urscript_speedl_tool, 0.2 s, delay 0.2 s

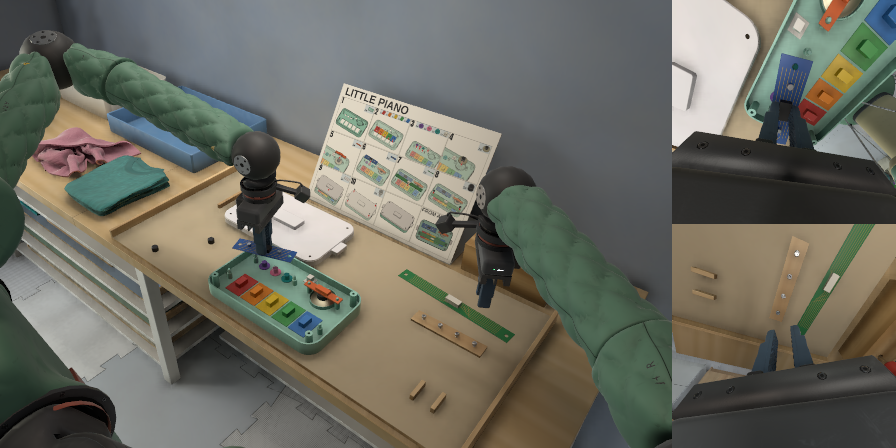R 264 672 710, 0 100 0, 12 0 99, 20. L -139 712 895, 0 100 0, -34 0 -94, 15. Camera 802, 1 59 81, 100 -1 0

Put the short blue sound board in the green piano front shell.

speedl(in_tool([0.000, 0.000, 0.000, 0.00, 0.00, 0.00]), a=5) # right
rq_move(209) # right
speedl(in_tool([0.039, -0.005, 0.037, -0.01, -0.01, 0.57]), a=5) # left
rq_move(255) # left
